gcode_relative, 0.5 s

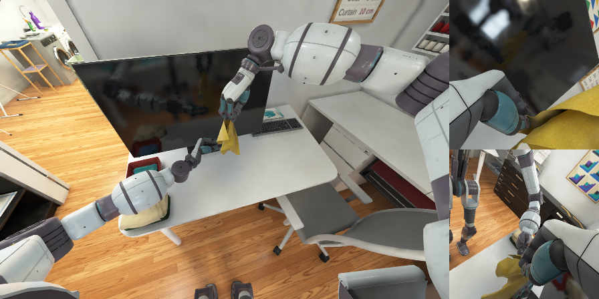R 594 -87 718, 3 1 -100, -51 86 -1, 0, tips 16 57 150, 26 66 153, 6 70 154. L 660 -32 499, 23 -96 -15, -97 -22 -7, 0, tips 21 -48 154, 29 -64 155, 9 -62 155. Base. Head -5 48. Camera 103 -7 1074, 67 -6 -74, -9 -100 0

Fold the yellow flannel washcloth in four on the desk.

T1 G91 G1 X-10.8 Y-2.6 Z-10.4 A1.4 B-3.8 C-1.8 S0.0
T2 G91 G1 X1.4 Y9.9 Z9.8 A9.4 B-5.1 C-6.4 S0.0
